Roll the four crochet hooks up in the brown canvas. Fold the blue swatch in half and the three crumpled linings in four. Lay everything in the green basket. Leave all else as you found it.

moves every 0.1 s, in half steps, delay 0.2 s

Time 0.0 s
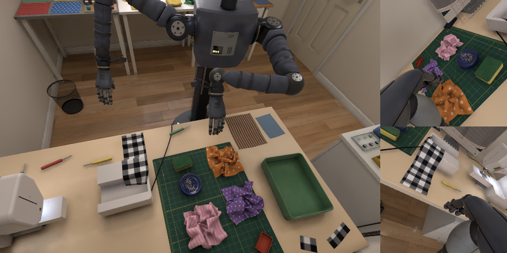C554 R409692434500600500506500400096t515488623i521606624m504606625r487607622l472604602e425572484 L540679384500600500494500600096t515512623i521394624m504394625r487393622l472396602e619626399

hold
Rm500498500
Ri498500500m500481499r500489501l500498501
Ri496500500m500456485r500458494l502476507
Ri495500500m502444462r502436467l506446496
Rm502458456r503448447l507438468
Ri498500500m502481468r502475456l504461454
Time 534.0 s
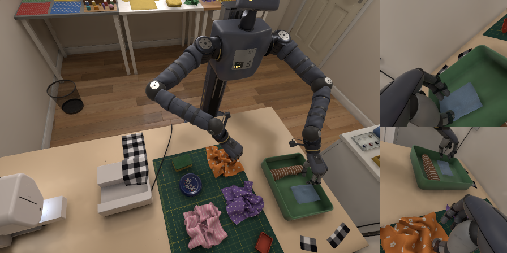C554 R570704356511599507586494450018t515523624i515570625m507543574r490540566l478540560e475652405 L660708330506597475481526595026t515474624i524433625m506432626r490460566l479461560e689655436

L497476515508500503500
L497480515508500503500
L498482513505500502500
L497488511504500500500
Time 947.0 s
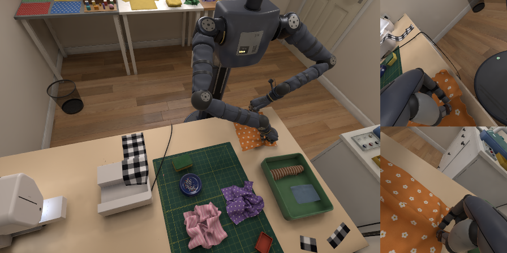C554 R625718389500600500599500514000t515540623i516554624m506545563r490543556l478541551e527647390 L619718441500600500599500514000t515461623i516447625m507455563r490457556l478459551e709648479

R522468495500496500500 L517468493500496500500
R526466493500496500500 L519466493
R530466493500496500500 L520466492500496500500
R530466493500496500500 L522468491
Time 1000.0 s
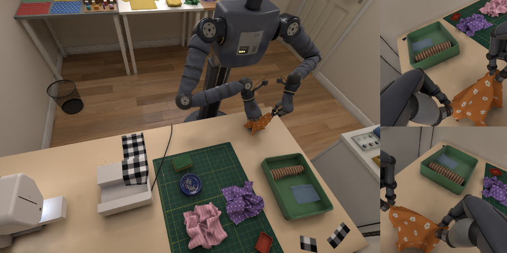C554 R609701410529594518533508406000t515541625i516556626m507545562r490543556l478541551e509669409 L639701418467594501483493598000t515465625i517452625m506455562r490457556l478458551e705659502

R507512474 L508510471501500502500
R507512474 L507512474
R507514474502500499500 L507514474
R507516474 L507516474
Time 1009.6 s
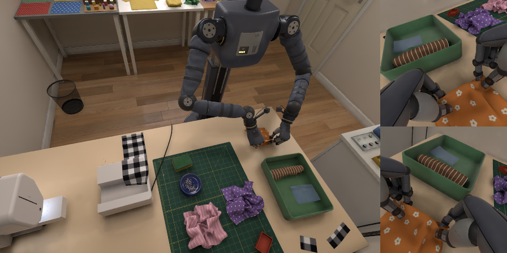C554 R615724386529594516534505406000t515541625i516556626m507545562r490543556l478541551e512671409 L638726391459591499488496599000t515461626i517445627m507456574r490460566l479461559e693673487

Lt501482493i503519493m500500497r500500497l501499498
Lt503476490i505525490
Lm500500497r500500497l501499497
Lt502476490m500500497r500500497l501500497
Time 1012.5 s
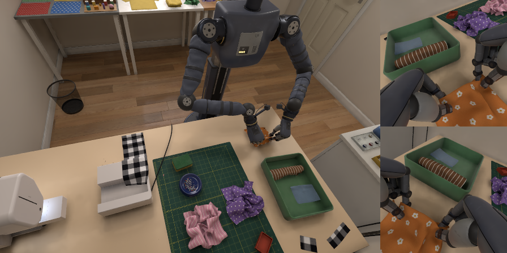C554 R615720388529594516533505406000t515541625i516556626m507545562r490543556l478541551e511670409 L637722394459591499490496599000t515462626i517447626m507455563r490457556l478458551e695671488

R500480509 L498478510500502500500
R499478507 L497480508
R499478507 L499478507
R499476507499500498500 L501476506498502501500
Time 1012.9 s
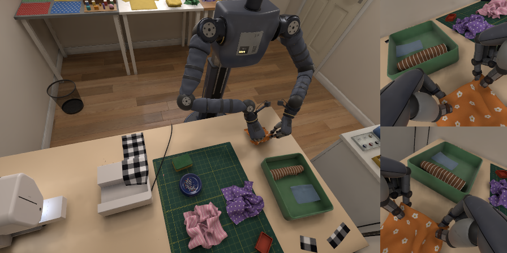C554 R615716390530594515534504406000t515541625i516556626m507545562r490543556l478541551e510669408 L637718395459591499491496599000t515462626i517447626m507455563r490457556l478458551e696670489

R500476504499498498500 L501474506
R500474504 L500474504
R501472502 L502474504500502500500
R503472501499500498500 L503472501499502498500
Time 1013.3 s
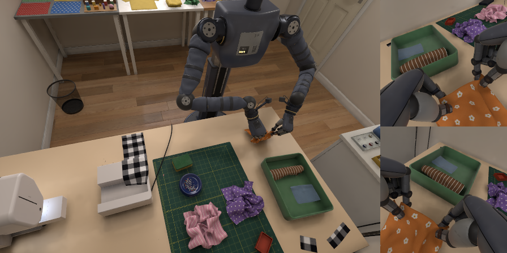C554 R615710391531594515535504406000t515541625i516556626m507545562r490543556l478541551e510668407 L637712397459591499492497600000t515462626i517447626m507455563r490457556l478458551e698667490

R504470500 L503470501
R504468503 L504468500497500499500
R505466502498500501500 L505468502
R505468502e509488486 L504466503
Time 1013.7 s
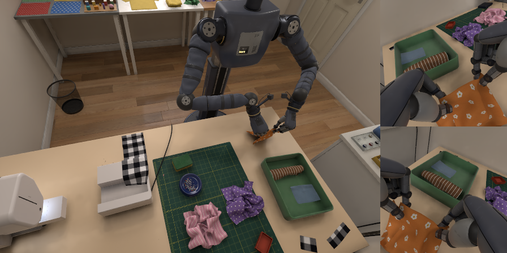C554 R616704391532594515535503406000t515541625i516556626m507545562r490543556l478541551e510667406 L638706397460591498492499600000t515462626i517447626m507455563r490457556l478458551e700665490

R505466502497500499500e509486486 L504466503498500501500
R505466502 L505466502
R505466502497500499500 L505466502497500499500
R505466502 L505466502
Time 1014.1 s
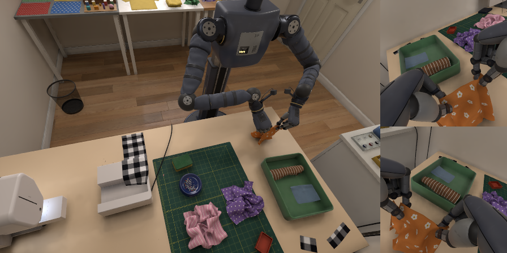C554 R617696391532594513535501406000t515541625i516556626m507545562r490543556l478541551e512664403 L639699397459591497492500600000t515462626i517447626m507455563r490457556l478458551e702662490

R506466499497500499500 L504466500497500499500
R507468496497500499500 L506466495497500499500
R508468489496500500500 L507468487497500499500
R510466481495500498500 L510466481495500498500
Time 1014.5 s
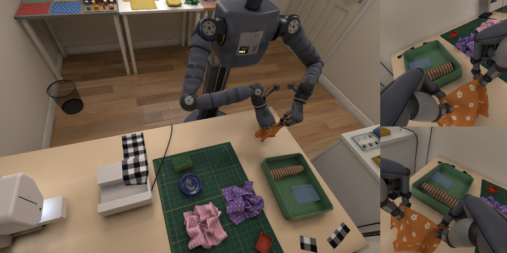C554 R618689391532594511535499406000t515541625i516556626m507545562r490543556l478541551e515662401 L640691397460592495492502600000t515462626i517447626m507455563r490457556l478458551e704660489

R513466473495500498500 L512466476495500498500
R514468470495500498500 L514468470495500498500
R515470468e510476481 L514470466
R513472464495500498500 L514472466496500500500
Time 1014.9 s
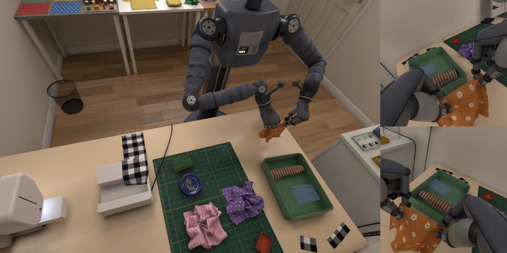C554 R621682386533594507535495406000t515541625i516556626m507545562r490543556l478541551e517659398 L642684392461592492492506600000t515462626i517447626m507455563r490457556l478458551e705658485

R513476464495500498500 L513476464495500498500
R513480464495500498500 L513478464494500497500
R513482464492500497500 L513482464493500499500
R513484464492500497500 L513484464490500498500
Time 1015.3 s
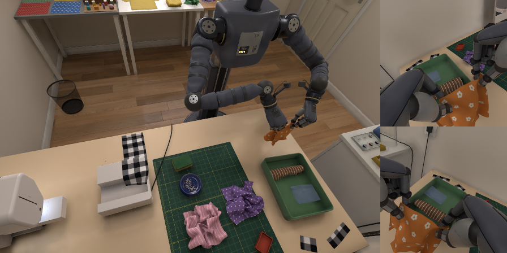C554 R623677378534594504535492407000t515541625i516556626m507545562r490543556l478541551e520655395 L645679384462592488492509599000t515462626i517447626m507455563r490457556l478458551e704657480

R514486461492500497500 L514486461492500497500
R515486459492500497500 L515486459492500497500
R514488457492500497500 L514488457492500497500
R514490454492500497500 L515488456490500498500
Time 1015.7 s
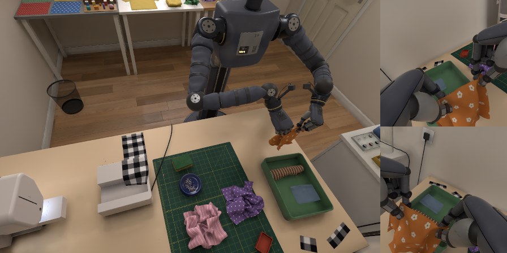C554 R627674369535594499535485407000t515541625i516556626m507545562r490543556l478541551e522653394 L648676375463591483493515599000t515462626i517447626m507455563r490457556l478458551e703657475

R515490456492500497500e510486493 L515490456490500498500e494496476
R514490457492500497500e510486493 L514490454492498497500e493494474
R513492455490500498500e511490494 L513492455492498497500
R513494455489500497500e511492494 L511492456492500497500
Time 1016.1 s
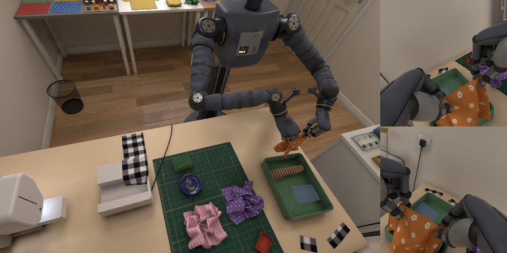C554 R630672359537593493535480409000t515541625i516556626m507545562r490543556l478541551e524651392 L652673365465591478493521597000t515462626i517447626m507455563r490457556l478458551e701657470

R511494456491500496500 L512494458489500497500
R512492458492502497500 L512492458489500497500
R512494458492502497500 L513494460490500498500
R511494460489500497500 L513494460490500498500
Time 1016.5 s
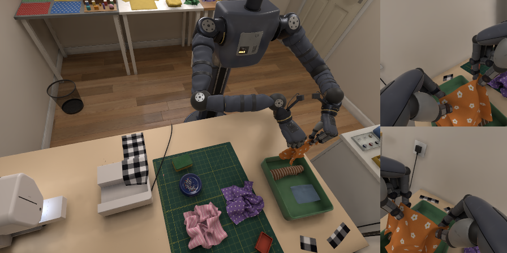C554 R632670351538592488535474410000t515541625i516556626m507545562r490543556l478541551e526649391 L654672357466590472493527596000t515462626i517447626m507455563r490457556l478458551e699657466

R510494459489500497500 L511496460492500497500
R510494459489500497500 L510494459491498496500
R511496460492500497500 L508494460489498497500
R509496461492500497500 L509496461490500498500
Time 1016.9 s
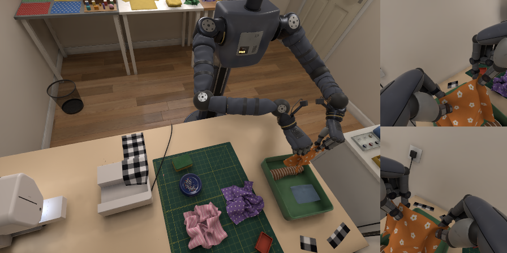C554 R634669341540590481534467412000t515541625i516556626m507545562r490543556l478541551e528649391 L656671348467588467494533594000t515462626i517447626m507455563r490457556l478458551e697657461

R509496461489500497500 L510496463490500498500
R510498463489500497500 L512496462492500497500
R511498465492500497500e514490497 L510498463492500497500
R509498466492500497500 L509496466490500498500
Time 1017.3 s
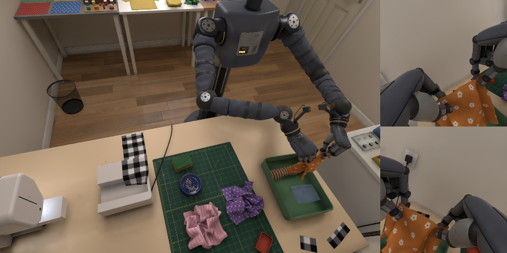C554 R637668332542587475533460415000t515541625i516556626m507545562r490543556l478541551e532648391 L659670338469586460494540591000t515462626i517447626m507455563r490457556l478458551e693656455

R508498467492500497500 L508498467490500498500
R508498469492500497500 L508500469492498497500
R508498469492502497500 L508500469492498497500
R507500469492502497500 L509498470492500497500
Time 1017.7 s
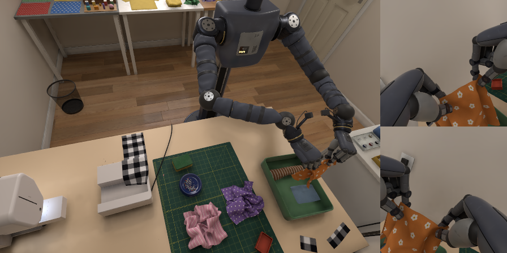C554 R639668324543585470533454417000t515541625i516556626m507545562r490543556l478541551e536646390 L661670330470584455495546589000t515462626i517447626m507455563r490457556l478458551e690655450

R508500471493500499500 L509500473494500497500
R507500474495500498500 L507500474495500498500
R505500475495500498500 L507500474493500499500
R506502477495500498500 L507500474493500499500
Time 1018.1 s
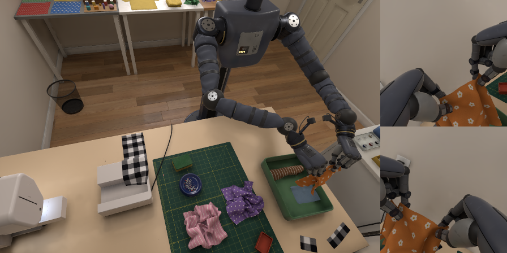C554 R641668318544583466532450419000t515541625i516556626m507545562r490543556l478541551e540646390 L662669324472582451496550586000t515462626i517447626m507455563r490457556l478458551e688654446

R506500477492500497500 L506500477495500498500
R507500478 L507498478495498498500
R505500479495500498500 L505498479495498498500
R505500479495500498500 L506500481495500498500
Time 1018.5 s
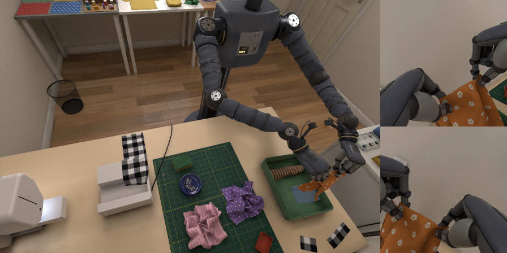C554 R642668313545581462531446422000t515541625i516556626m507545562r490543556l478541551e542645391 L664669319472580448496554584000t515462626i517447626m507455563r490457556l478458551e686653444

R506500481495500498500 L506500481495500498500
R507498483495500498500 L504500482495500498500
R503498485 L505500484
R502500486497502499500 L504500487497500499500
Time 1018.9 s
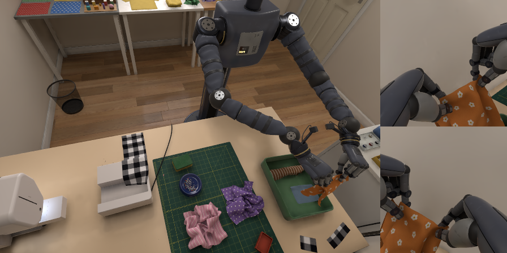C554 R643668308546579459531443424000t515541625i516556626m507545562r490543556l478541551e547644391 L665669314473578444497557582000t515462626i517447626m507455563r490457556l478458551e683651440

R503500492497500499500
L501498497
hold
hold
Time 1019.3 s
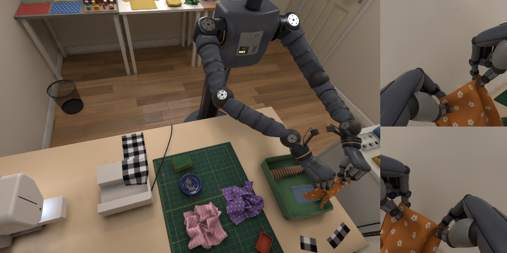C554 R644668306546578458531442425000t515541625i516556626m507545562r490543556l478541551e549644392 L666669312473578443497558581000t515462626i517447626m507455563r490457556l478458551e681650438

L500500500
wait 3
R500502500 L498502501
R500512500e498510496 L498512501e504510500
R500528500e496526497 L500530500e504526500
R499544498e497542499 L502544499e500542500
